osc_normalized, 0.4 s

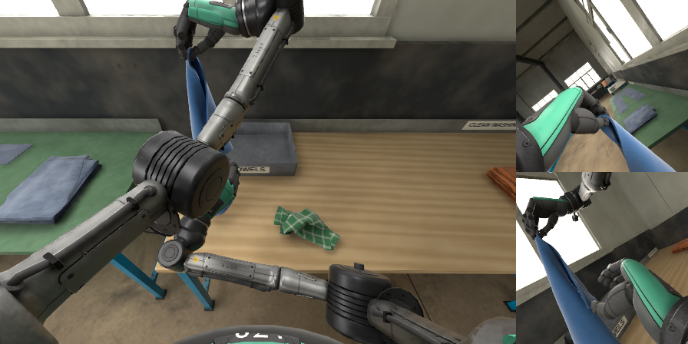R 454 114 358, 97 21 -8, 22 -88 43, 39, tips 15 20 124, 21 74 125, 4 74 125, -13 75 122, -28 77 109. L 573 148 582, 11 64 -76, -13 -75 -65, 0, tips 14 -42 125, 21 -54 127, 4 -52 127, -13 -47 122, -28 -49 109. Base. Head 0 45. Camera 83 0 703, 71 0 -71, 0 -100 0

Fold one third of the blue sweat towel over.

[0.032, 0.023, -0.005, 0.000, 0.000, 0.000, 0.10, 0.001, -0.013, 0.000, 0.000, 0.012, 0.000, 0.000, 0.016, -0.003, 0.000, 0.011, 0.000, -0.001, 0.010, 0.000, 0.000, 0.000, 0.000, 0.000, 0.000, 0.000, 0.99, 0.000, 0.000, 0.000, 0.000, 0.000, 0.000, 0.000, 0.000, 0.000, 0.000, 0.000, 0.000, 0.000, 0.000, 0.000, 0.000, 0.000, 0.000, 0.000, 0.000]
